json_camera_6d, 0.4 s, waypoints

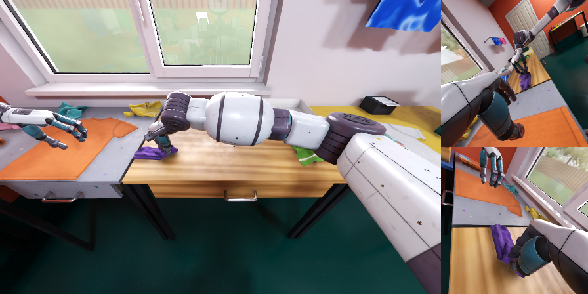R -228 8 611, -6 71 70, -71 -52 47, 0, tips 21 44 154, 30 64 155, 6 63 154. L -585 -23 575, 32 64 70, -91 42 3, 60, tips 21 -18 153, 29 -98 155, 5 -98 155. Base. Head 0 42. Camera 1220, 0 -74 -67
{"right": {"position": [-0.228, 0.008, 0.611], "rotation": [-0.698, 0.474, -0.536, -0.713, -0.525, 0.465], "gripper": 0.000, "thumb": [0.021, 0.044, 0.154], "index": [0.030, 0.064, 0.155], "middle": [0.006, 0.063, 0.154]}, "left": {"position": [-0.585, -0.023, 0.575], "rotation": [0.273, 0.642, -0.717, -0.906, 0.423, 0.033], "gripper": 0.060, "thumb": [0.021, -0.018, 0.153], "index": [0.029, -0.098, 0.155], "middle": [0.005, -0.098, 0.155]}, "base": [0.000, 0.000, 0.000], "head": [0.001, 0.732]}

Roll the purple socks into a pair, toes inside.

{"right": {"position": [-0.239, -0.009, 0.600], "rotation": [-0.557, 0.552, -0.620, -0.818, -0.237, 0.524], "gripper": 0.000, "thumb": [0.023, 0.062, 0.148], "index": [0.029, 0.052, 0.151], "middle": [0.007, 0.059, 0.152]}, "left": {"position": [-0.586, -0.023, 0.575], "rotation": [0.273, 0.642, -0.717, -0.905, 0.423, 0.034], "gripper": 0.061, "thumb": [0.021, -0.018, 0.153], "index": [0.029, -0.098, 0.155], "middle": [0.005, -0.098, 0.155]}, "base": [0.000, 0.000, 0.000], "head": [0.001, 0.732]}
